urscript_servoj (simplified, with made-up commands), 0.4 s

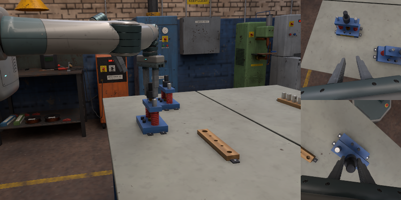R joints 87 -4 -85 67 -95 93 -139, 645 129 152, 0 0 -100, -49 87 0, 42. L joints 75 66 -61 130 -110 100 74, 554 381 235, 40 12 -91, 29 -96 0, 38. Torso joints 750. Base. Camera 406 -967 398, 20 95 -24, 98 -22 -3
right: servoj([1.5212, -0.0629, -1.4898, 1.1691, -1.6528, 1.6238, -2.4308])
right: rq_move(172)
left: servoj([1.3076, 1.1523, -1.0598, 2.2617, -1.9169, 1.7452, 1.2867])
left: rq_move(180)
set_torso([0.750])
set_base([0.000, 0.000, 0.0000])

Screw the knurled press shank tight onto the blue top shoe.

right: servoj([1.5231, -0.0592, -1.4885, 1.1736, -1.6514, 1.6256, -2.4297])
right: rq_move(192)
left: servoj([1.3087, 1.1480, -1.0596, 2.2646, -1.9166, 1.7495, 1.2923])
set_base([0.000, 0.000, -0.0001])
